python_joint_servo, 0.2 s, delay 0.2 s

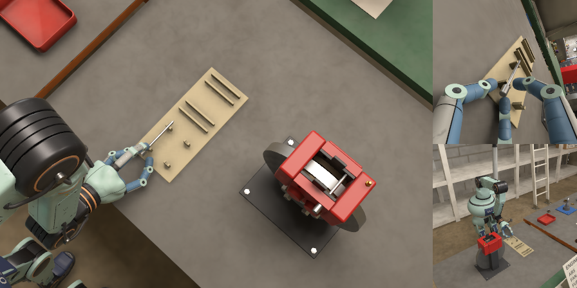R joints 9 72 129 -5 -90 58, 477 -54 788, 90 -5 -42, 16 -88 45, 28, tips 0 -22 146, 19 11 147, -19 11 147. Torso joints 322. Base. Camera 402 -332 1837, 18 15 -97, 64 -77 0
arm.servo_j([0.150, 1.259, 2.256, -0.089, -1.572, 1.016])
arm.gripper.move(0.028)
arm.move_thumb(0.000, -0.022, 0.146)
arm.move_index(0.019, 0.011, 0.147)
arm.move_middle(-0.019, 0.011, 0.147)
torso.move(0.322)
base.move(0.000, 0.000, 0.000)

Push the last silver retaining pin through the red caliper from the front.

arm.gripper.move(0.015)
arm.move_thumb(0.000, -0.016, 0.147)
arm.move_index(0.012, 0.007, 0.147)
arm.move_middle(-0.013, 0.008, 0.147)
